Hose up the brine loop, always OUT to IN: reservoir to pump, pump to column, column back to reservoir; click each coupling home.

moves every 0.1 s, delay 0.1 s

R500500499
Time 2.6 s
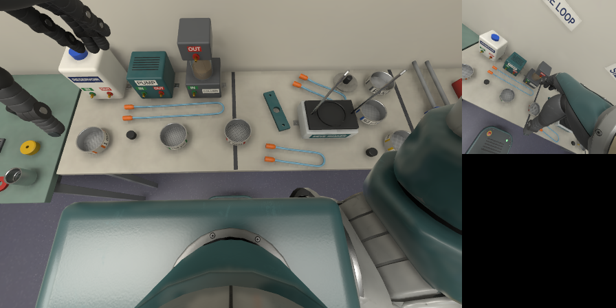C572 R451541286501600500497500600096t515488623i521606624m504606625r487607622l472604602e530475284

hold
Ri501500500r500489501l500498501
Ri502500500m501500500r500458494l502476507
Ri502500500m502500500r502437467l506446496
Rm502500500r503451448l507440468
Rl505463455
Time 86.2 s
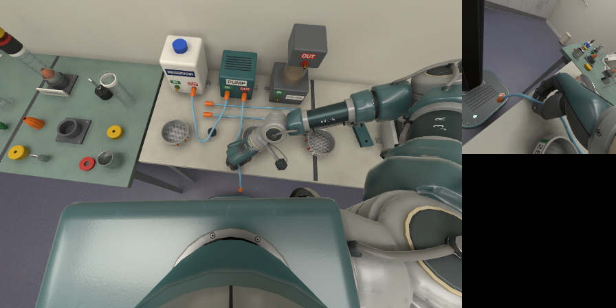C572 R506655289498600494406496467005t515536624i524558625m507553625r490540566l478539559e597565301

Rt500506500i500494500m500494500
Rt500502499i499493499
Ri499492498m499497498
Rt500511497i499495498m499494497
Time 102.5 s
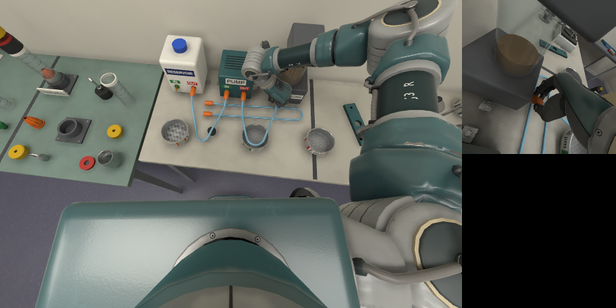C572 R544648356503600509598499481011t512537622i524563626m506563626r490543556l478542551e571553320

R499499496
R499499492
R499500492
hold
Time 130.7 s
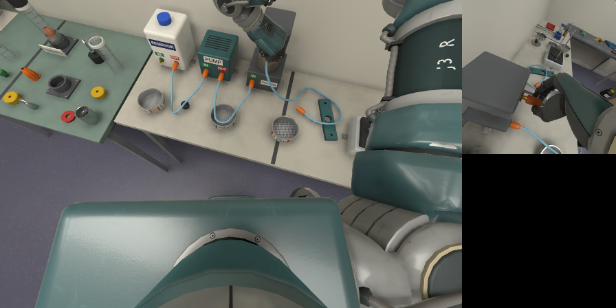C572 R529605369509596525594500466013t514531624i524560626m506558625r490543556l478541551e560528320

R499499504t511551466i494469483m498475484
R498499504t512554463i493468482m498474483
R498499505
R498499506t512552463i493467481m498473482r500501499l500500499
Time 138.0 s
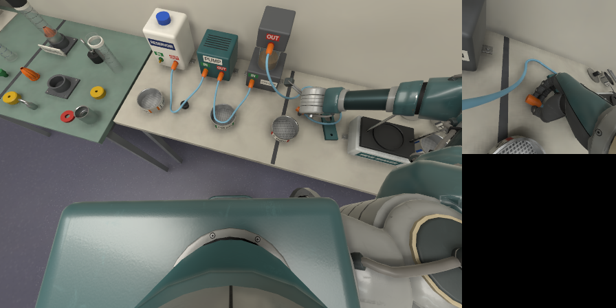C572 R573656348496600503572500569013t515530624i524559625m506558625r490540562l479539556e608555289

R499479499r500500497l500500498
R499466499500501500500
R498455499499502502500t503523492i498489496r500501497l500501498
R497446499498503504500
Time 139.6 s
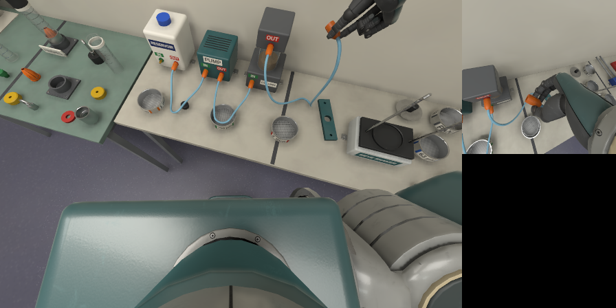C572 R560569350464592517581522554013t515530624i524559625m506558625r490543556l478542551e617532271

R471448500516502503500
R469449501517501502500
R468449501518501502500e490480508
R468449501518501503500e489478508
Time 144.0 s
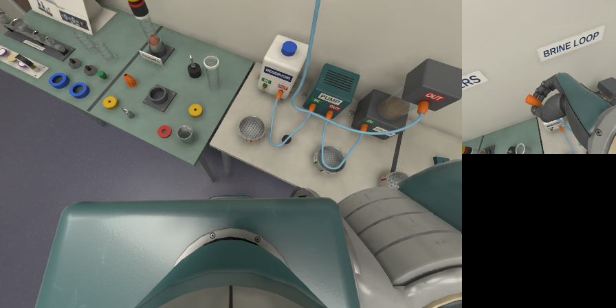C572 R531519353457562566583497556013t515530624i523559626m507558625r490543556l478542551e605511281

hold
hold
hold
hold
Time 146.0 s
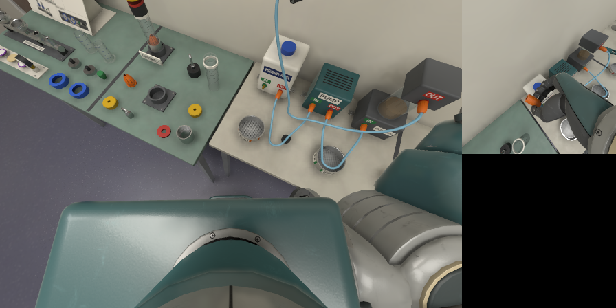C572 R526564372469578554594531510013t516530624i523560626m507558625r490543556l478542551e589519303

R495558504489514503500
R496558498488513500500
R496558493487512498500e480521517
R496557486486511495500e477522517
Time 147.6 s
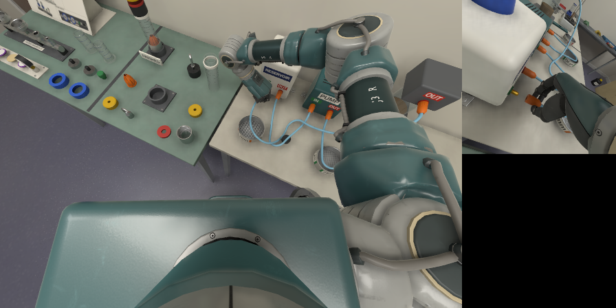C572 R527647360505599510589500455013t516530624i525559625m507558625r490543556l478542551e558562321

hold
R499499499
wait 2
R500499499
R500498499
hold
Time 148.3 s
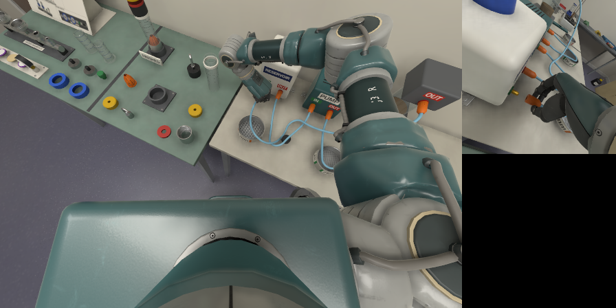C572 R527647360505599510589500455013t516530624i525559625m507558625r490543556l478542551e558562322

hold
hold
R501500502
R502501505
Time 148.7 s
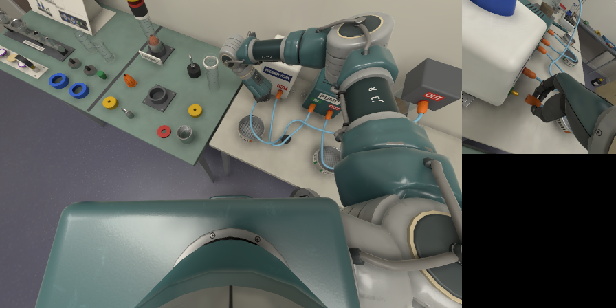C572 R527647360505599510589500455013t516530624i525559625m507558625r490543556l478542551e558562322

R502502507
R502502506
R502501505
R502500505
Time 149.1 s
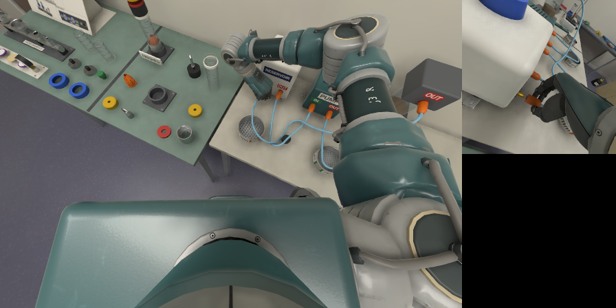C572 R529648363505599509589500455013t516530624i525559625m507558625r490543556l478542551e557562322

R502499505
R502499504
R502499504
R502499504
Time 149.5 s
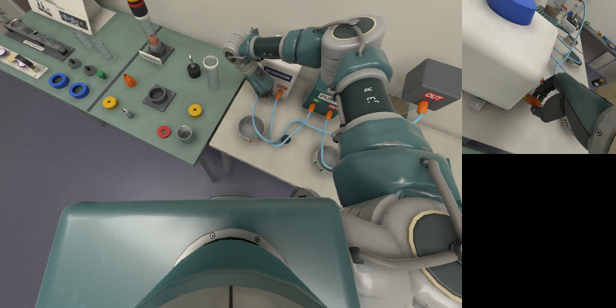C572 R530648366505599510589500455013t516530624i525559625m507558625r490543556l478542551e556563322

R501499503
hold
hold
R500499503t506537482i496482492m498483491r500500501l501499501
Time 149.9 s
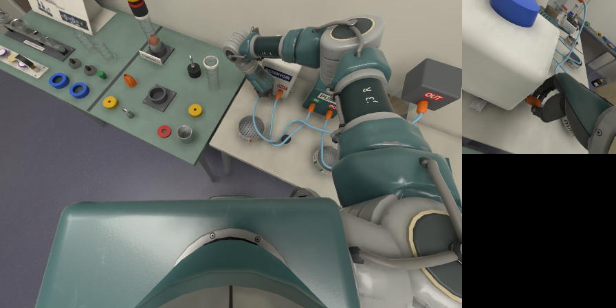C572 R530648367505599509589500455013t515530624i525559625m507558626r490543556l478542551e556563322

R500499504t510552466i494473486m498474484
R500499504t511553462i493471485m500473483
R500498505t511553463i493469484m501471481r500500499
R500498506t510553462i493468483m500470480l500501499
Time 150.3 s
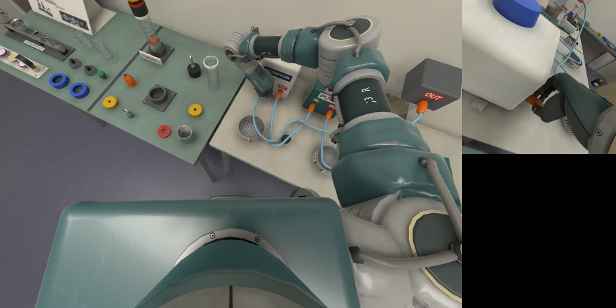C572 R530648368505599509589500455011t514533623i525559626m505558626r490543557l479541552e555563322

R501498508t510553462i492467482m499468479
R500498509t510554462i492466482
R501498511
R502498514
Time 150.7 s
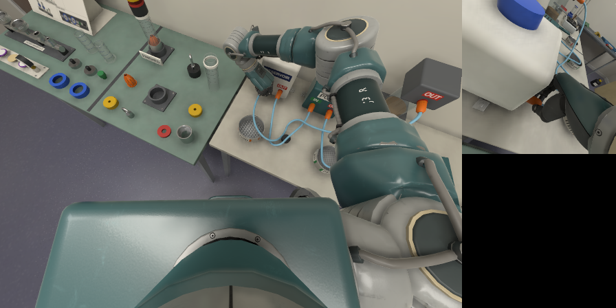C572 R530648369505600508589499455011t514533623i525560626m505559626r490543556l478542551e553564323

R503497517
R503497518
R502498517
hold
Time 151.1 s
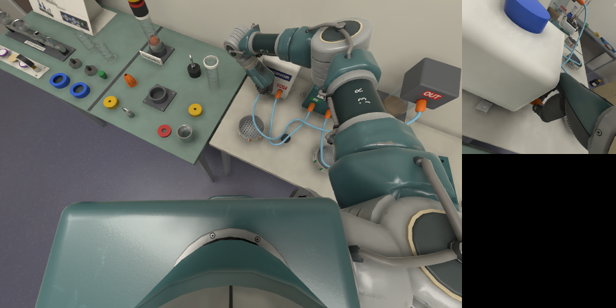C572 R531648372505600507589499454011t513534623i524560627m505559627r490543556l478542551e552564324

hold
R500498509
R499499502
R497499497
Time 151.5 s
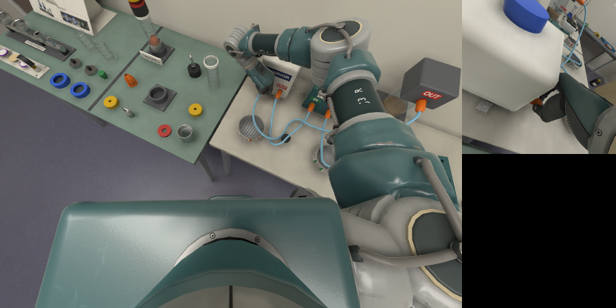C572 R531648371505600508589499454011t514534623i524560627m505559627r490543556l478542551e552565324

R496500493
R496500493
Rt509554461i491465481m498467478
hold
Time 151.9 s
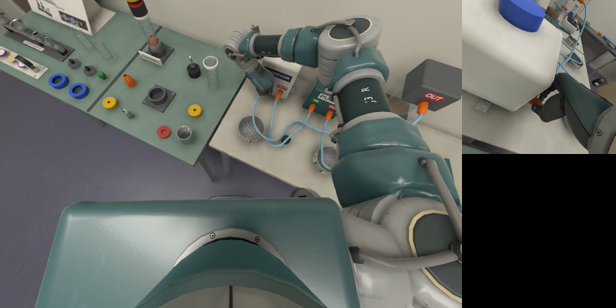C572 R530648368505599510589500454011t516533623i525560626m506558626r490543556l478542551e554563322

hold
R497500497t508551467i492469484m498471481r500500501l500500501
R497500498t503531486i495486493m499488491r500498503l501498502
Rt499499499i499505498m500508498r500499505l501499504
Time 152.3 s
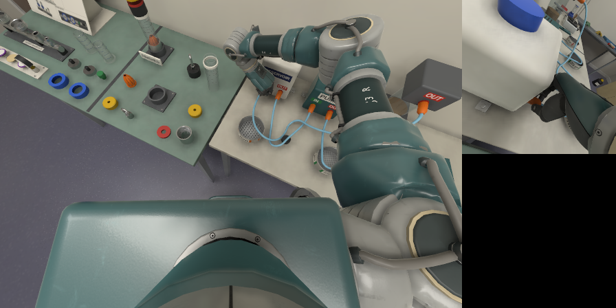C572 R530648368505599510589500455011t516533624i525560627m506558627r490543556l478542551e555563322

Rt499487501i499513499m501515499r500499505l500498504
Rt499485501i499513499m501515500r500499504l500499503
R499497497t499487501m501510500r500500502
R498490496t500496500i499502500m500502500r500500502l500500502
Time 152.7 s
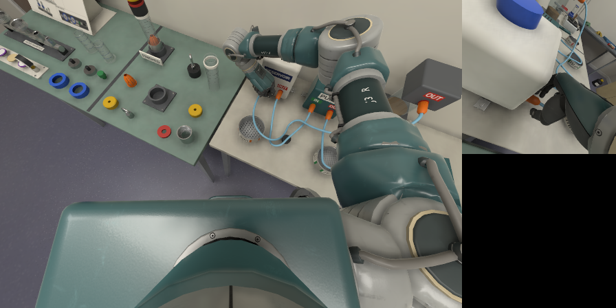C572 R530648368505599510589500455037t515521624i524573625m506573625r490541562l478540556e555563322

R496480494i500499500r500500502
R493468487t500501500l500500502
R490460480r500500502e511474501
R485460472t500501500l501500501e507467501
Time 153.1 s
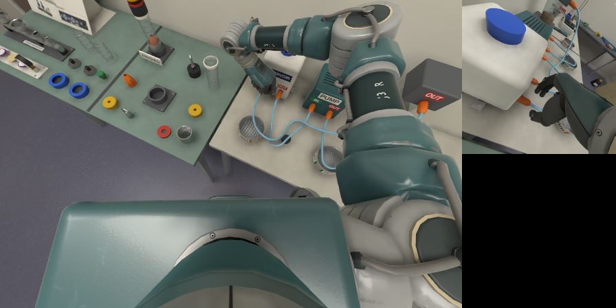C572 R528638364505599510589500455039t515520624i524574625m506574625r490541564l478540558e558558322

R482462466r500499501l501500501
R480465461r500499501
R480468460e494460499
R480471461e488456499
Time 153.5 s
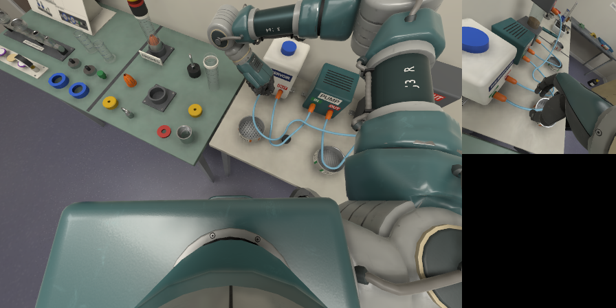C572 R521622349505599510589500455038t515520624i524574625m506574625r490540566l479540559e562545322

R481473464e492470498
R485480471e497485498
R490486480e495486498
R495493490e495490499
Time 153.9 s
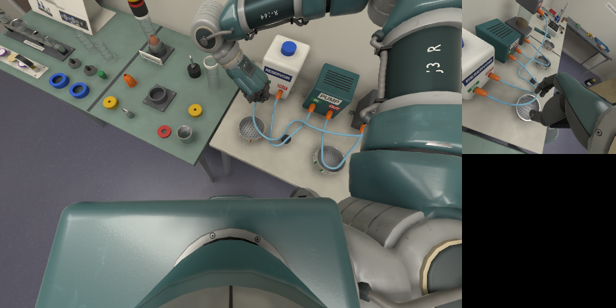C572 R515612336505599510589500455038t515520624i524574625m506574625r490540566l479540559e559531321

R497497497
hold
R499500499
hold
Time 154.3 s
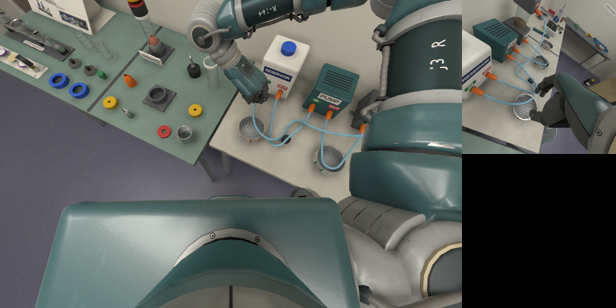C572 R514611335505599510589500455038t515520624i524574625m506574625r490540566l479540559e557529321

hold
R499500498
hold
hold
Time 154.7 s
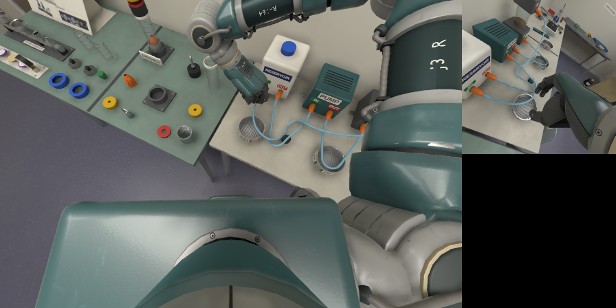C572 R514611334505599510589500455038t515520624i524574625m506574625r490540566l479540559e557529321

R499500499
hold
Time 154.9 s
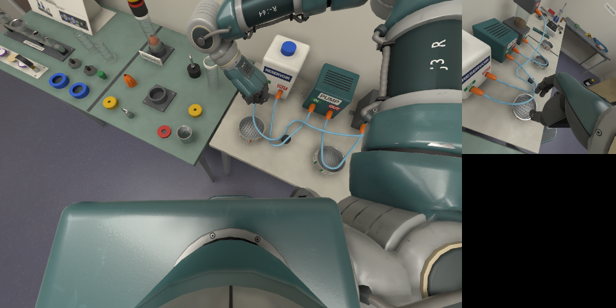C572 R514611334505599510589500455038t515520624i524574625m506574625r490540566l479540559e557529321

hold
hold
hold
hold
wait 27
done
